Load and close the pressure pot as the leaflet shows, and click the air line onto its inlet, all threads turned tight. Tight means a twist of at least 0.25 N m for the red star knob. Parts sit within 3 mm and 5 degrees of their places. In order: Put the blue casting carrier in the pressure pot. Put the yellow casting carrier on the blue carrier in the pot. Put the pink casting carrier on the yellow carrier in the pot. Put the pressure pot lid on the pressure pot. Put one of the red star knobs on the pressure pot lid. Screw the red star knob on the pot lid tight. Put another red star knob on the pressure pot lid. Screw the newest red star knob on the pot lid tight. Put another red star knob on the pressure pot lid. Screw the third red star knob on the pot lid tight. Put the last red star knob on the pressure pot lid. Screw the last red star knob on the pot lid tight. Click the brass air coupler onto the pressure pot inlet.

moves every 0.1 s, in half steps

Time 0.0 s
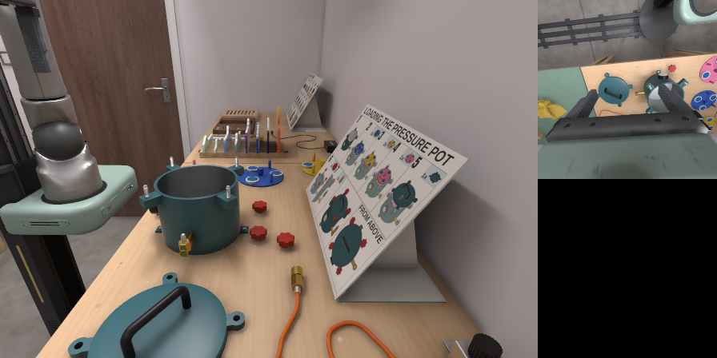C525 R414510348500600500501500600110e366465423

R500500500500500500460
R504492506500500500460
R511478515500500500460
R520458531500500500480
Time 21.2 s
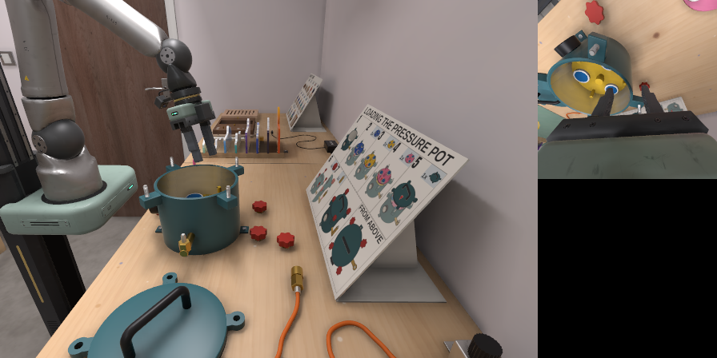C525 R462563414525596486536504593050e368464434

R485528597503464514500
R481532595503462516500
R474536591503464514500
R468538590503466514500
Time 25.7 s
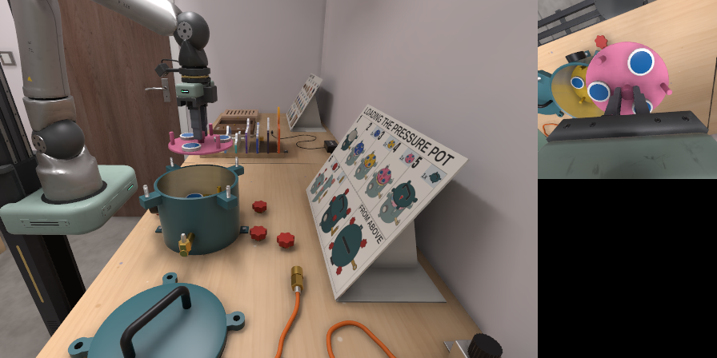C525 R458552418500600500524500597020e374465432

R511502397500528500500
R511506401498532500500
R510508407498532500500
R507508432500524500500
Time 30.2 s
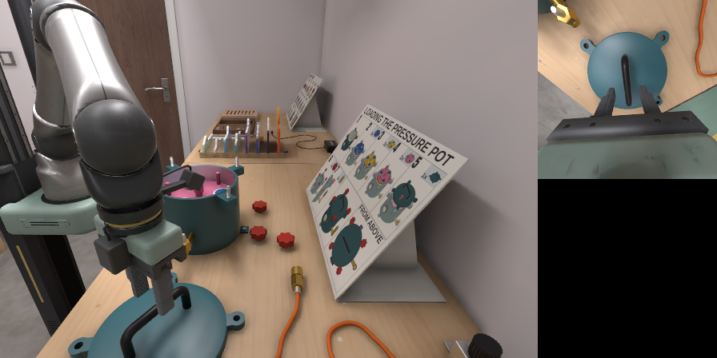C525 R460582321500600500583500445043e410494391

hold
R502518502
R502536502
R502542502
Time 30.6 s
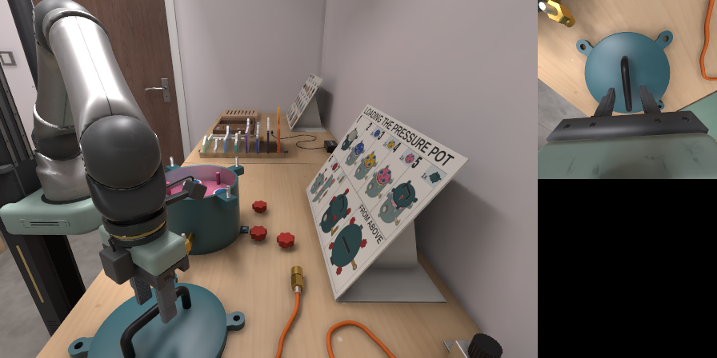C525 R460587321500600500583500445043e411495390

R500536500
R500522500
R500508500
hold
hold
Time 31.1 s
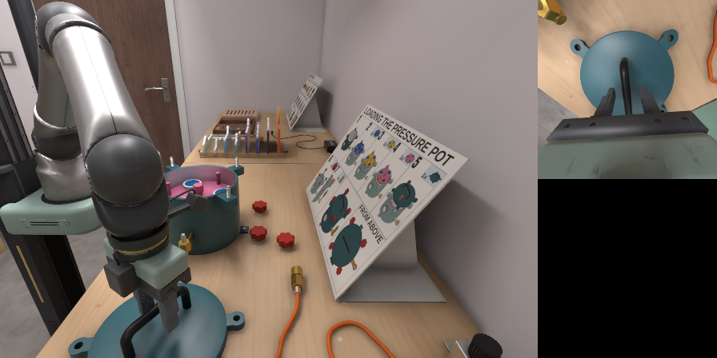C525 R460591321500600500583500445043e412497389

R500500500500500500460
R500500500500500500460
R500500500500500500461
hold
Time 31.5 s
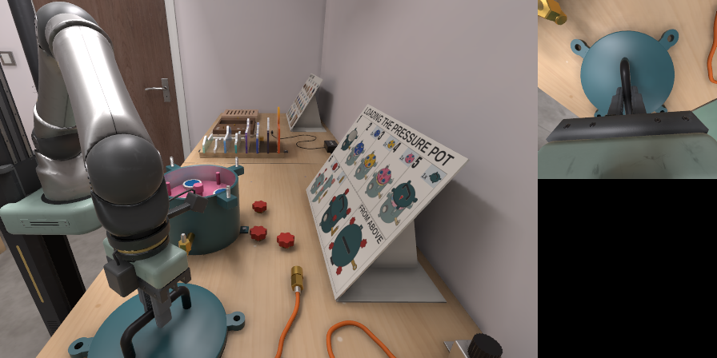C525 R460591321500600500583500445013e412497389

R500496500
R500482500
R500460502
R500426510500494500500
R501396520500488500500
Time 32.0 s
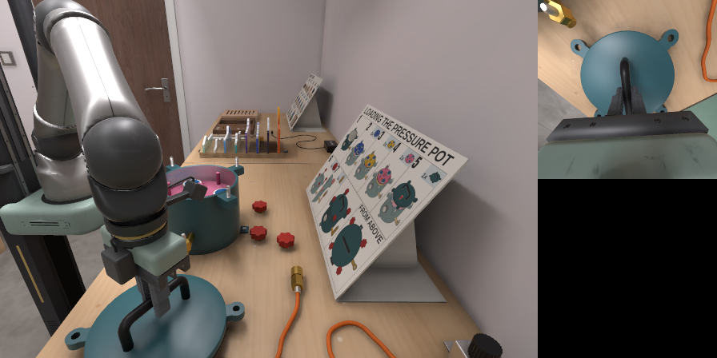C525 R460584322499600501584501447013e410494391

R501388528500486498500
R502392534498484498500
R500398542498482500500
R500402550500482500500
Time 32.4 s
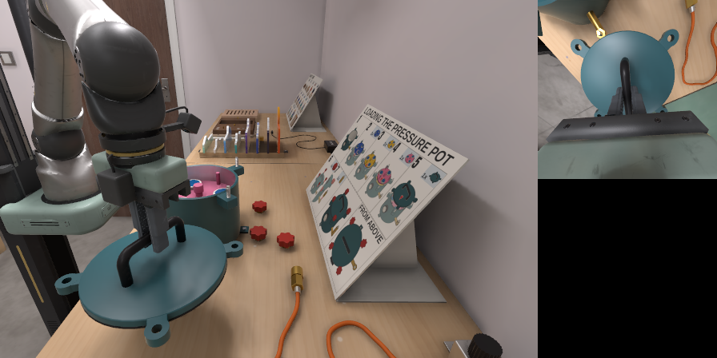C525 R460562330499600500591501458013e404485399

R501414564500480498500
R500430578500480500500
R500446592500480500500
R501462596500478500500
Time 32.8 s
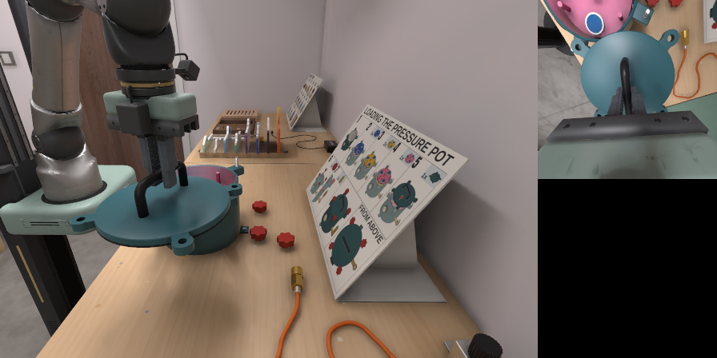C525 R460547347500600500596500472013e397476410

R501476602500478500500
R501484604500480500500
R499490604502482500500
R499492602502484500500
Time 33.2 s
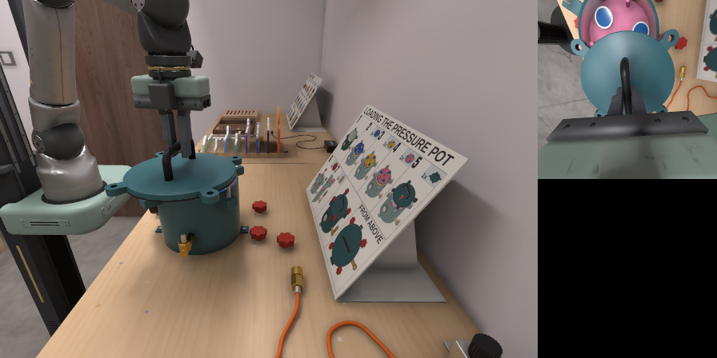C525 R461545370500600500599500488013e388470421

R501496598500482500500
R500500588500482500500
R499508560
R500514532500496500500
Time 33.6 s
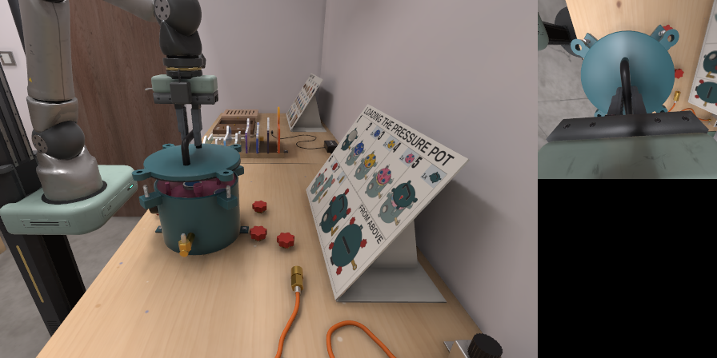C525 R461547389500600500600500499013e382467427

R501508512
hold
hold
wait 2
R500494500
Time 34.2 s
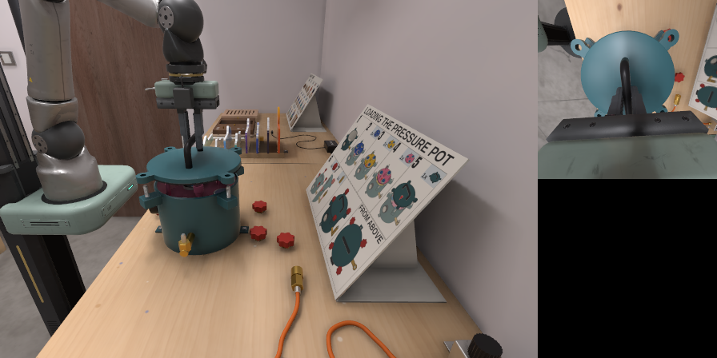C525 R461549390500600500600500500013e382467428

R500500500
R498504502
R498504502500502500500
R498502500
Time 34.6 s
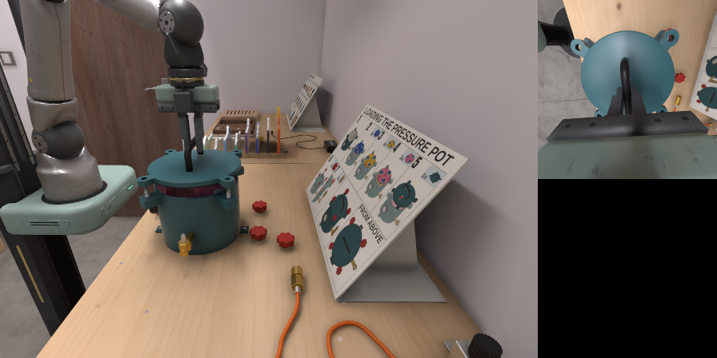C525 R461551390500600500600500499013e382467428

R500502500
R500502500
R500504500
R498504500
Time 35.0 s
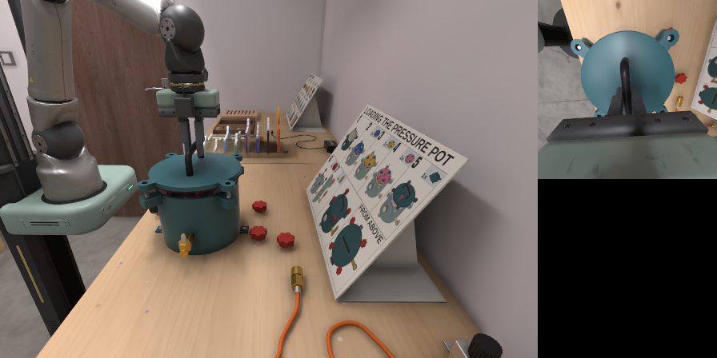C525 R461553390500600500600500499013e383467427

R498502500
R498502502
R500504500
R500504500
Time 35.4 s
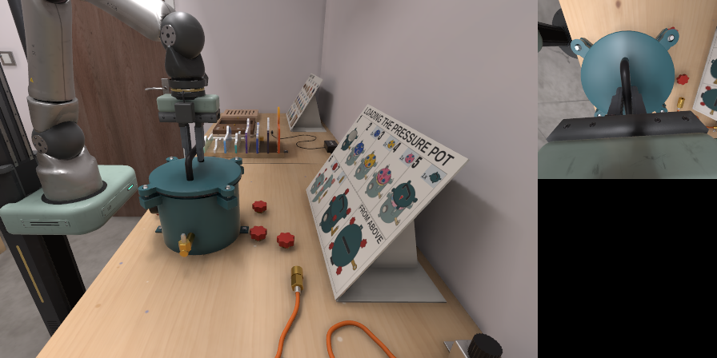C525 R461556390500600500600500499013e384468427

R498502500
R498502502
R500502500
R500502500
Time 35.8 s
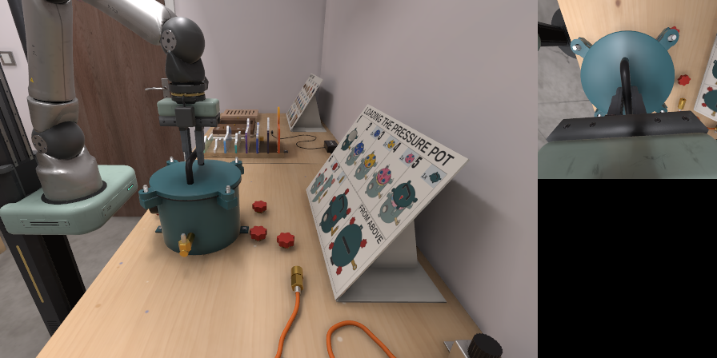C525 R461558390500600500600500499013e384468427

hold
R500492500
hold
hold
hold
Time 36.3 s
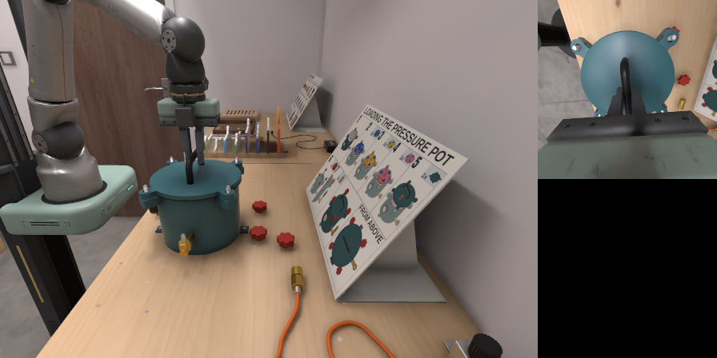C525 R461558390500600500600500499013e384468427

hold
hold
R500500500500500500530
hold
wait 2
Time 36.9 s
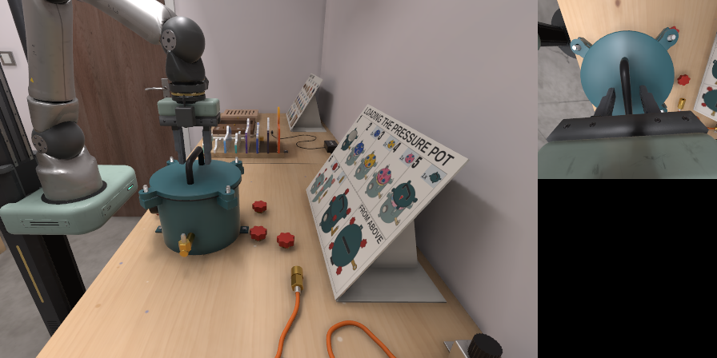C525 R461557390500600500600500499043e384468427

R498500500
R500486500
R502466502500498500509
R516446509500492502500
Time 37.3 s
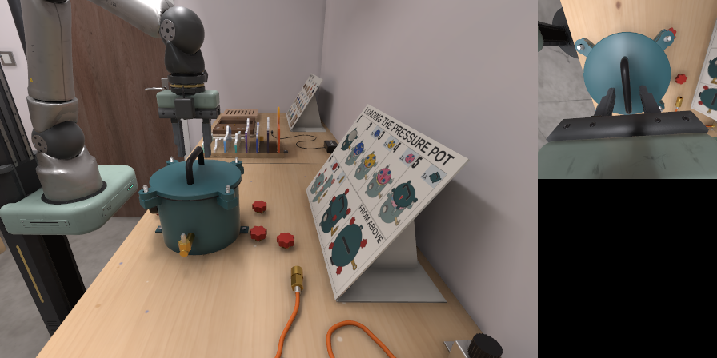C525 R461552391500600500600500500052e383467427

R535434520502486502500
R556436531504478502500
R568446539504470502500
R578468544504464504500
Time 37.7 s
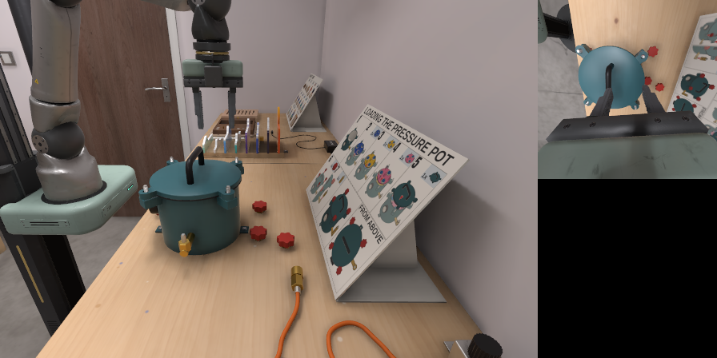C525 R474539398498600502598502520052e389469427

R582492546506462504500
R576528540506458502500
R564562535506454502500
R549580530506458502500
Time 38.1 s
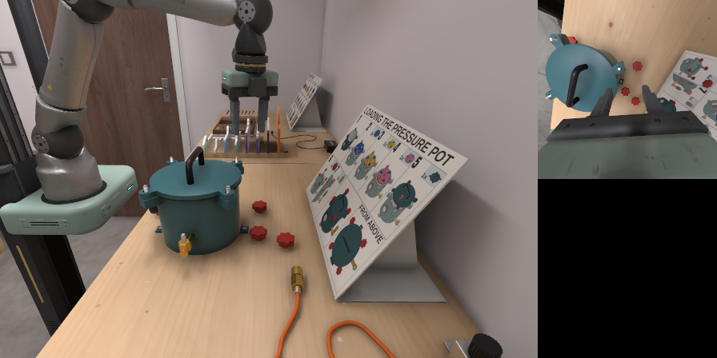C525 R490547407494600505586502551052e405477425

R541590524504462502500
R531592519504462502500
R529594519506462502500
R523596513506466502500
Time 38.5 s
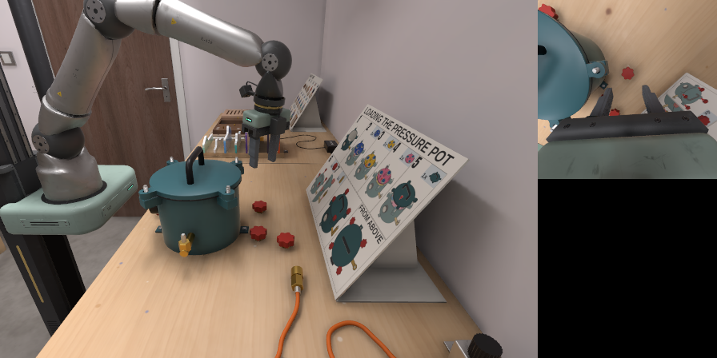C525 R497568411490599507568501574052e416485423

R515598511504470502500
R496592504502472500500
R480584499502474500500
R480564497502486500500
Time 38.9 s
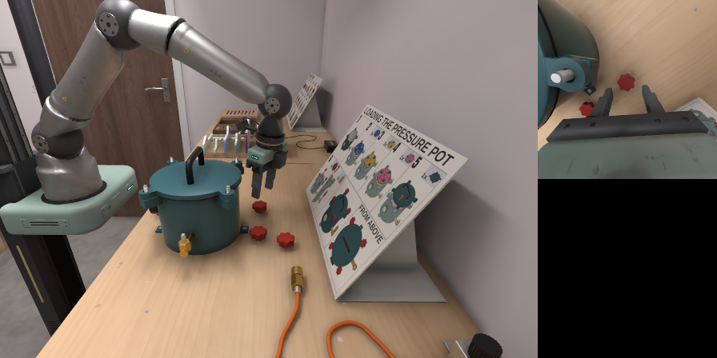C525 R496588412488599507551500586052e422491421

R490544498502496500500
R496520500
hold
R500500500
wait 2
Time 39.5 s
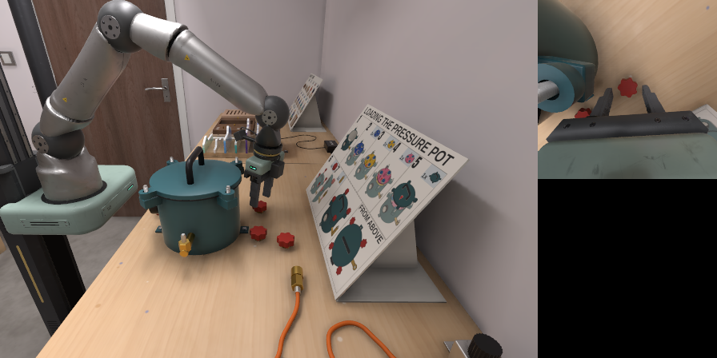C525 R495592412488599507551500586052e423492420

R500512502
R498524502
R498530502
R496528502
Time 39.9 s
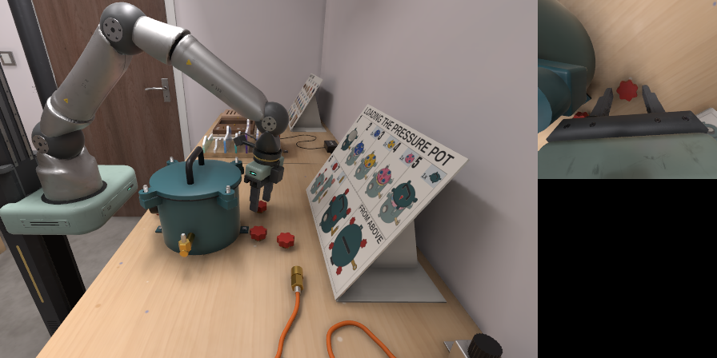C525 R495597412488599507551500586052e424493420

R498518500
hold
hold
hold
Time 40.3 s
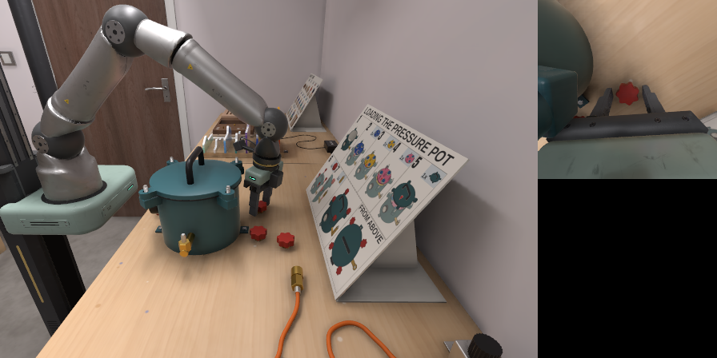C525 R494599412488599507551500586052e425494420

R500500500500500500460
R500500500500500500460
R500500500500500500465
hold
R500490500
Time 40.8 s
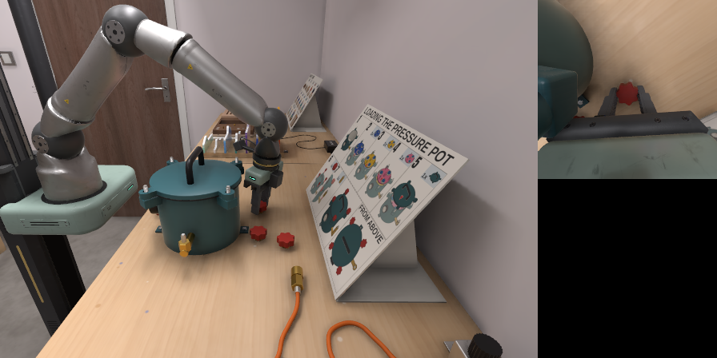C525 R494599412488599507551500586035e425494420

R502474500
R504456500500492500500
R504442500500472500500
R502438502500452500500
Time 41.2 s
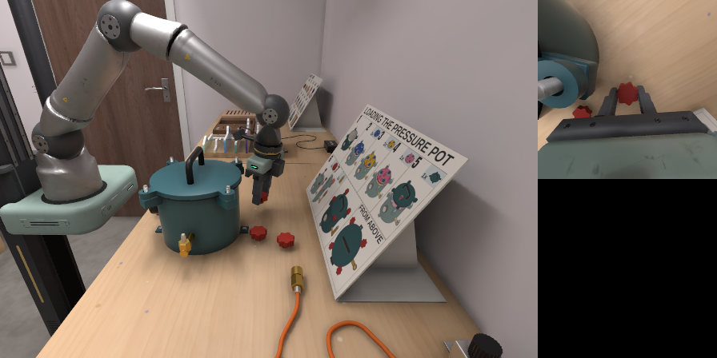C525 R495590412488599506542500591035e422491420

R502438506500432500500
R500442508498420502500
R500444508500418502500
R500446508500416500500e480484493
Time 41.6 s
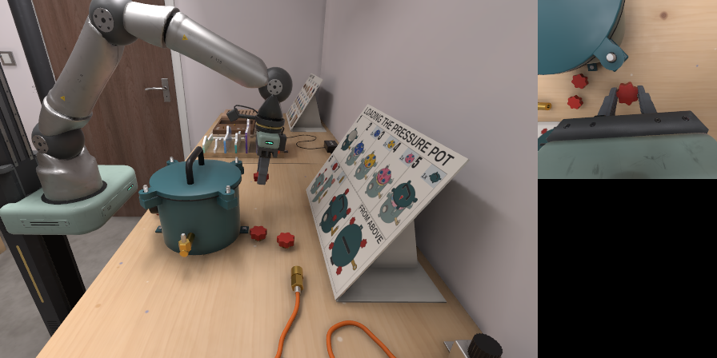C525 R495577414486599498485500599035e419488421

R498448506500416500500
R494452504500416500500
R492456502500416500500
R486456499500418500500
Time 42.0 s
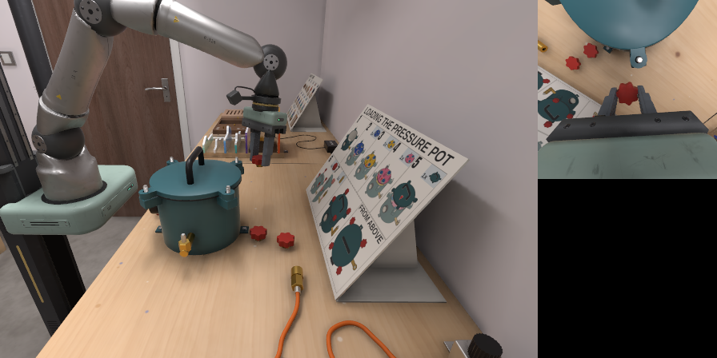C525 R494566414491599490428500569035e413483420

R478456495500418502500
R469460489500416502500
R463466486500416500500
R461474484502418500500
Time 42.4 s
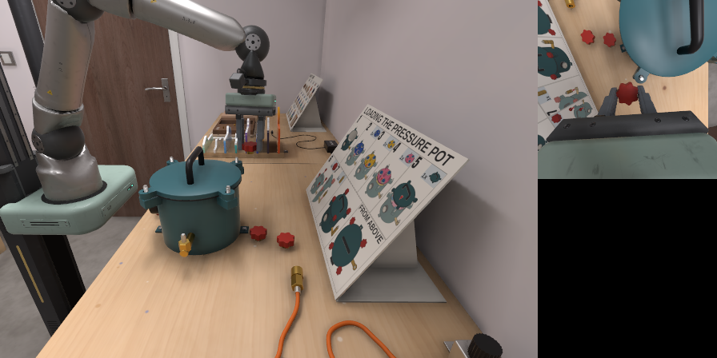C525 R488557412499599486401500512035e401476419

R465486488502422502500
R473500489500440502500
R482514493500470500500
R488518495500490500500
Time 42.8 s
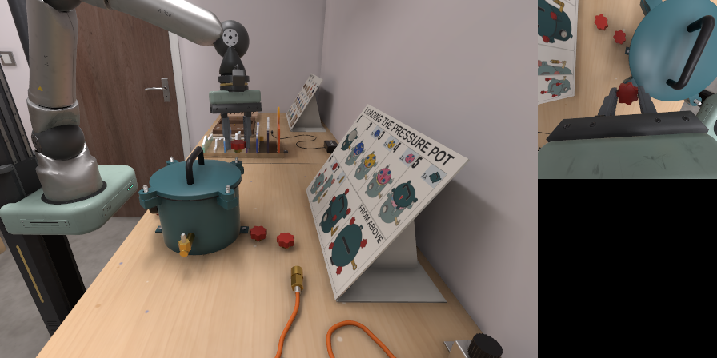C525 R482556410504599486405500470035e393472418

hold
hold
R500500502500500500500
hold
R500502500
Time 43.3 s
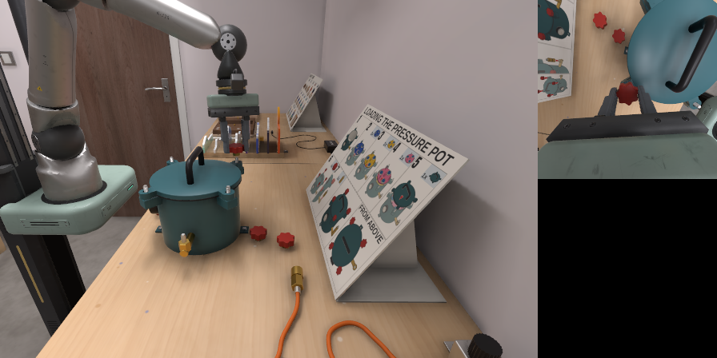C525 R481558410504599487405500467035e392472418

R500506502
R500510502
R500510502500500498500
R500510500
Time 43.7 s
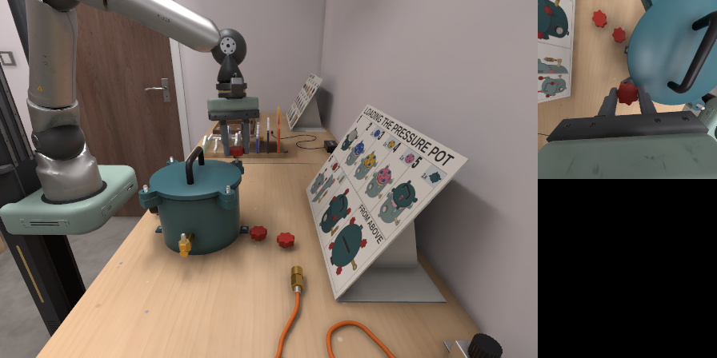C525 R481560410505599486405500467035e392472418

R500508500
R500510500
R500510500
R500508500
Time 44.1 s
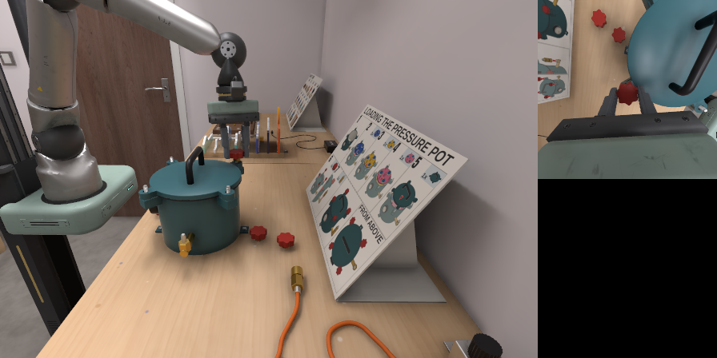C525 R481561410505599486405500467035e393472418

hold
R500500500
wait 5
R500500500502500500511
R500500500502498502500
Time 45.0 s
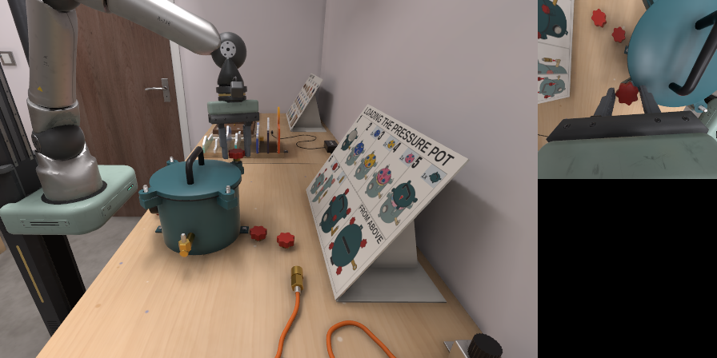C525 R481561410505599487406500467046e393472418

R500502500506484504500
R500504500514468507500
R498504500516452509500
R500504500516440509500
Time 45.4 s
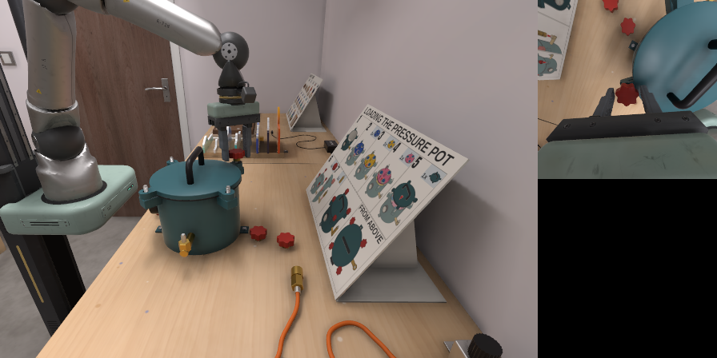C525 R481562410501600497419499441046e394474413

R500502500510446506500
R500500498504460502500
R498500502500480500500
hold
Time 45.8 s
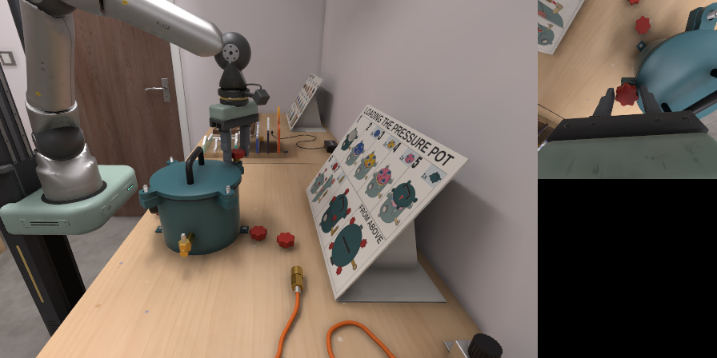C525 R481562410500600500436500423046e395475410

R500500500
R500500500500500500500
R500500500500504500485
R500500500500524500500
R500500500500550500500
